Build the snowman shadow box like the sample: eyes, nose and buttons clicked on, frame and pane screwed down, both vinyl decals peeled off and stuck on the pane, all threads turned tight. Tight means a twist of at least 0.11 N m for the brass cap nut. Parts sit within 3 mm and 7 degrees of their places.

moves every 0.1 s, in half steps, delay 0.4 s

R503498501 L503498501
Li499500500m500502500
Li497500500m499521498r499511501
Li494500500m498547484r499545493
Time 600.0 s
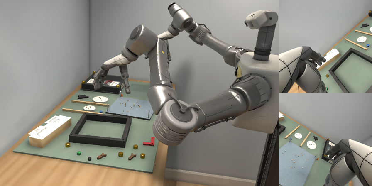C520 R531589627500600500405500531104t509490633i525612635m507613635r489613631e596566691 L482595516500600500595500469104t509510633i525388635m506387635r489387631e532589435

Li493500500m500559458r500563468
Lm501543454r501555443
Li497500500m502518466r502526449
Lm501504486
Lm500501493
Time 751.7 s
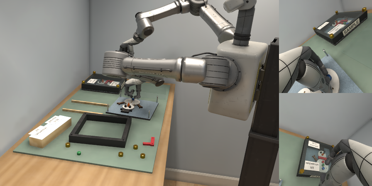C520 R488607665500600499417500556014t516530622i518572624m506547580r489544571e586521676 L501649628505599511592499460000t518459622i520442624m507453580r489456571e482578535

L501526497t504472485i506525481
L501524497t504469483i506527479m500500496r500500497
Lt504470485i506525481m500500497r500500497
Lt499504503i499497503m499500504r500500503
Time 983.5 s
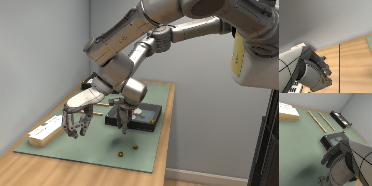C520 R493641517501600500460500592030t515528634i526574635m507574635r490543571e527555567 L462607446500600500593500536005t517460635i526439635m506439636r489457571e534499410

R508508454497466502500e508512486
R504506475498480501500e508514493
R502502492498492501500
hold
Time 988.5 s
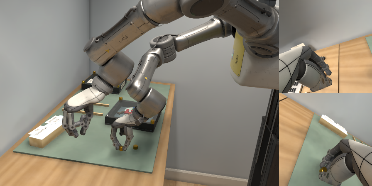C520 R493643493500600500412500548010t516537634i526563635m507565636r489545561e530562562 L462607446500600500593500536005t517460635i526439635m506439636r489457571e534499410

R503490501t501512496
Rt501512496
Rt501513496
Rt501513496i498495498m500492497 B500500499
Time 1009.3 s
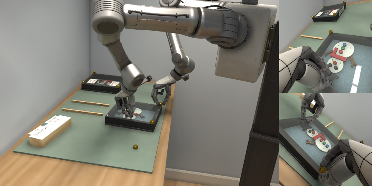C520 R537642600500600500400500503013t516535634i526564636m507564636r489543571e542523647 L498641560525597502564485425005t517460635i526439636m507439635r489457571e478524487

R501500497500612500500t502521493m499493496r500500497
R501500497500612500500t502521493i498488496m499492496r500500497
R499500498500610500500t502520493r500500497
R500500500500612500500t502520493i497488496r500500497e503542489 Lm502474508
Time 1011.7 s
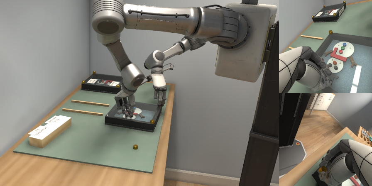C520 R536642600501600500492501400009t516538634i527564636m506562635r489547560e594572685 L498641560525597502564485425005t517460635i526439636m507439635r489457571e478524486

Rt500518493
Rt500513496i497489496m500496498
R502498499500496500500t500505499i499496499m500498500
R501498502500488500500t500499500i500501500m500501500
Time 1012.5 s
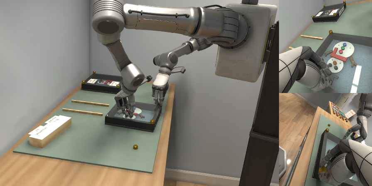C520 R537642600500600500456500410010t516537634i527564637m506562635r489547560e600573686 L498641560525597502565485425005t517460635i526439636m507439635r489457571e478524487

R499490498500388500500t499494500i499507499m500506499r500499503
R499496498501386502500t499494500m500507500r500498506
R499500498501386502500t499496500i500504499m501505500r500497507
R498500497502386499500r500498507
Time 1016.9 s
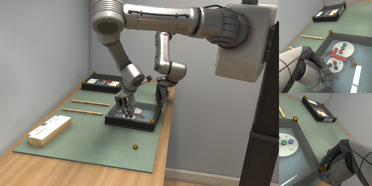C520 R537642599500600500487500599009t516537634i527564635m506561634r489544566e543549644 L498641560525597502564485425005t517460635i526439636m507438635r489457571e478525487

R498500504500612500500t501519493 Lm501477508
R499500505500612500500t501519493r500501499
R499500505500614500500t501519493r500501499
R500500507501612502500t501519493m500496498
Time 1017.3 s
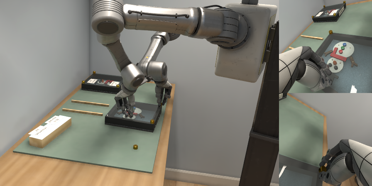C520 R537642599500600500566500575009t516538634i527564636m506561634r489545562e548559649 L498641560525597502564485425005t517460635i526439636m507438635r489457571e478525487

R501500506499610503500t501519493
R501500506498612501500t501519493
R502500508498614501500t501519493 Lm501478508
R504500507500614500500t501519493
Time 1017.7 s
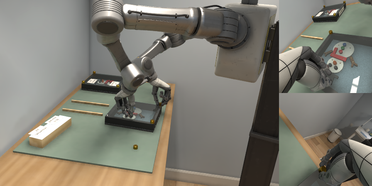C520 R536642599501600500600499500008t516538634i527564636m506560634r489546560e559567660 L498641560525597502564485425005t517460635i526439636m507438635r489457571e478525486

R506500506500612500500t501519493i496487495e601524559
R505500504498612501500t501519493
R505500504498612501500t500519493
R506500503498612501500t500519493
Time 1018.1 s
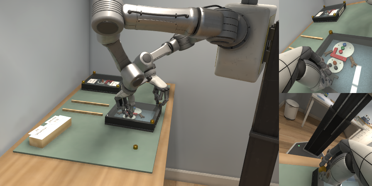C520 R536642599500600501566500425009t516538634i527564636m506561634r489546560e577573674 L498641560525597502564485425005t517460635i526439636m507439635r489457571e478525486

R503498501499598503500t500518493i497488496m500494497e575518521 Lm502478508
R498498501498556504500t500517493m500491497
R496498500497518502500t500517494
R496498500500504500500t500517494i498493497
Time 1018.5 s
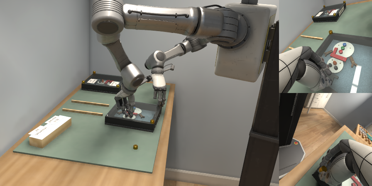C520 R537642600501600501487501401009t517538634i527564636m506563635r489546560e596574684 L498641560525597502564485425005t517460635i526439636m507439635r489457571e478525486

Rt500518493
Rt500518493 Lm502478507
R497498502501498502500t500512496i499495498m500493497
R497498502501494502500t500503500i500499500m500498500
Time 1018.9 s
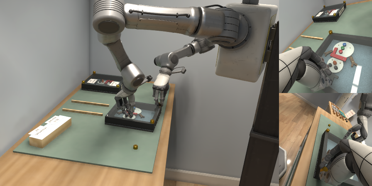C520 R537642600500600499454499411008t517538634i526560635m506565635r489546560e603578685 L498641560525597502565485425005t517460635i526439636m507439636r489457571e478524487

R497496502500478500500t500499500i499500500m500501500
R497492502500440500500i499500500
R497488502500406500500t500499499i499500499m500501499 Lm501478507
R496484500500390500500t500499500i500500499
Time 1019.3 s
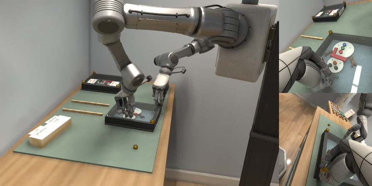C520 R537642600500600500454500411009t517538634i526561635m506565636r489546560e603577685 L498641560525597502565485425005t517460635i526439636m507439635r489457571e478524487

R496486498500386500500t499496500i500501499m500503499
R498492497500384500500t499494501i500507500m500505500r500498504
R501496497500384500500m501504500r500497507
R501498497500384500500r500498508
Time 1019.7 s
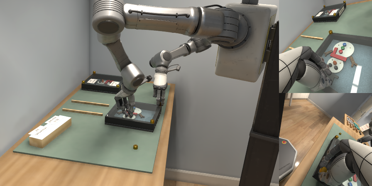C520 R537641601500600500503500400013t516537633i526565636m506567636r489546560e590576681 L498641560525597502564485425005t517460635i526439636m507439635r489457571e478525487

R499498498502384499500r500499506
R499498498503384501500t500499500r500500504
R501498497503384501500r500500503
R501498497502386499500i499500500e425442435
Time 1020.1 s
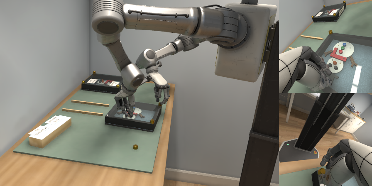C520 R537639600499600499578500437023t515531634i526570635m506571635r489544565e570571669 L498641560525597502564485425005t517460635i526439636m507439635r489457571e478525487

R501498497502386499500e426420437
R501498502502384499500e437418440
R504498502502384499500
R503498501502386499500
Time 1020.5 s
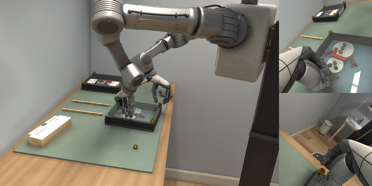C520 R536639600499600499598501519025t515530634i526571635m507571635r489543571e553562656 L498641560525597502564485425005t517460635i526439636m507439635r489457571e478525487

R503498501501386502500
R502498503501388502500
R502498503502388499500
R503498501502386499500e491448489
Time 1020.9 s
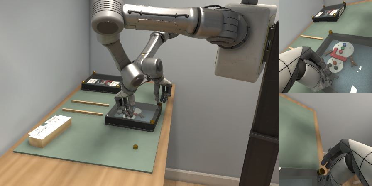C520 R537639600500600499548501588025t515530634i525571635m507571635r489543571e543547644 L498641560525597502564485425005t517460635i526439636m507438635r489457571e478525487

R503500501500388500500
R502502503498390501500
R502504503498392501500
R502508503500402500500
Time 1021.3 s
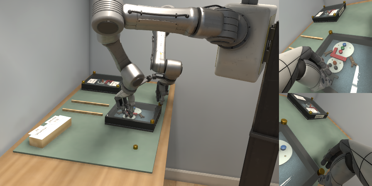C520 R537639600500600500463500593025t515530634i525571635m507571635r489543571e539535640 L498641560525597502564485425005t517460635i526439636m507438635r489457571e478525487

R502510503500416500500e511462523
R501508502498434501500e531496565
R499504503498466501500e530510563
R500502504498492501500
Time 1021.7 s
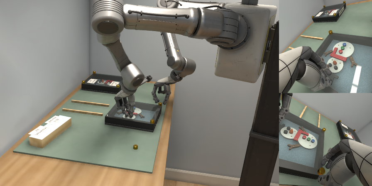C520 R537640600500600500406500535025t515530634i525571635m507571635r489543571e540523641 L498641560525597502564485425005t517460635i526439636m507438635r489457571e478525486

Lm501479508
hold
hold
R499500503500504500500t500501500m500499500
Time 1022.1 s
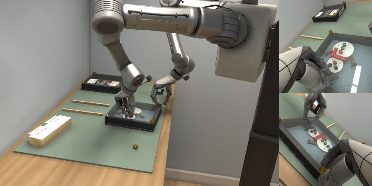C520 R537642600500600500400500495025t515530634i525571635m507571635r489543571e544522650 L498641560525597502564485425005t517460635i526439636m507439635r489457571e478525486

R499502503500508500500t501505500i500497500m500496500
R500502500500510500500i500496500m500495500
R502500499500510500500t501505500m500495500
R502500499500512500500t501504500i500496500m500495500
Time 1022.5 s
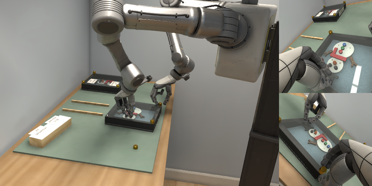C520 R537642600500600500400500496025t515530634i525571635m507571635r489543571e544523650 L498641560525597502564485425005t517460635i526439636m507438635r489457571e478525487

R502500499500522500500t501504500i500498500m500495500
R500500500500558500500t500499500i500501500m500495500
R499500498500594500500t500503499i500498499m500499499
R501500497500608500500t501511497i499494499m500497498r500500498 Lm502479508
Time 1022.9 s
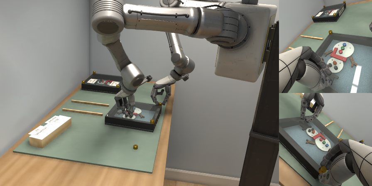C520 R537642600500600500400500504015t516536634i525568635m507566635r489543571e544525650 L498641560525597502564485425005t517460635i526439636m507439635r489457571e478525487

R502500499500610500500t502520493i499491497m499494496r500500497 Lm502479507
R499502498500612500500t502521492i499491497m499492496r500500497
R499502498502612499500t502520493i499491497m499492497r500500497e501556481
R498500501502612499500t502520493r500500497e489518469
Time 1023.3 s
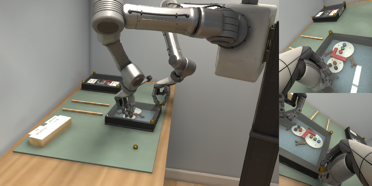C520 R537642600500600499415501553013t516535635i525567635m507563635r489543571e543537649 L498641560525597502564485425005t517460635i526439636m507439635r489457571e478524487

R497500502500612500500t502519493i498490497m500495498r500500497e495514484
R497500502500610500500t502519493r500501497e502512499
R498500504500612500500t501519493r500501497 Lm501480507
R498500504500614500500t501519493r500501497
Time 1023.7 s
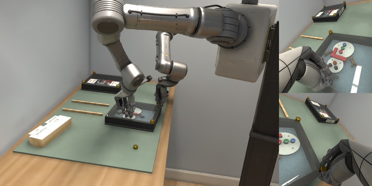C520 R537642600500600499483501599009t517538634i526566635m506560634r489543567e543549645 L498641560525597502564485425005t517460635i526439636m507439635r489457571e478525487

R499500505500612500500t501519494r500501497
R499500505500612500500t501519493
R501500506500612500500t501519493r500501498
R501500506498612501500t501519493r500502499 Lm501480507
